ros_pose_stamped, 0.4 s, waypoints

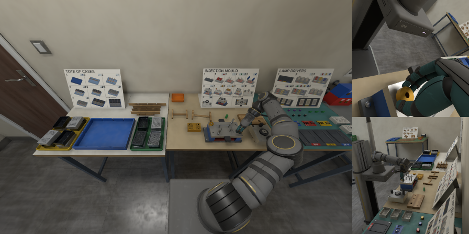R 428 -231 98, 0 -1 -100, -52 85 -1, 19, tips 12 24 104, 20 55 105, 6 57 106. Base. Head 0 48. Camera 18 158 675, 67 0 -74, 0 -100 0
pose: {position: {x: 0.4278, y: -0.2311, z: 0.0982}, orientation: {x: 0.273, y: -0.962, z: 0.003, w: 0.001}}
gripper: {position: 0.0191}
thumb: {thumb_x: 0.0124, thumb_y: 0.0242, thumb_z: 0.1040}
index: {index_x: 0.0200, index_y: 0.0551, index_z: 0.1048}
middle: {middle_x: 0.0063, middle_y: 0.0568, middle_z: 0.1055}
base: {forward: 0.0000, left: 0.0000, turn_left: 0.000}
head: {pan: 0.000, tilt: 0.837}

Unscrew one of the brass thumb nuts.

pose: {position: {x: 0.4280, y: -0.2299, z: 0.0983}, orientation: {x: -0.092, y: -0.996, z: 0.002, w: 0.000}}
gripper: {position: 0.0230}
thumb: {thumb_x: 0.0132, thumb_y: 0.0219, thumb_z: 0.1042}
index: {index_x: 0.0202, index_y: 0.0582, index_z: 0.1050}
middle: {middle_x: 0.0055, middle_y: 0.0595, middle_z: 0.1057}
base: {forward: 0.0000, left: 0.0001, turn_left: 0.000}
head: {pan: 0.002, tilt: 0.839}
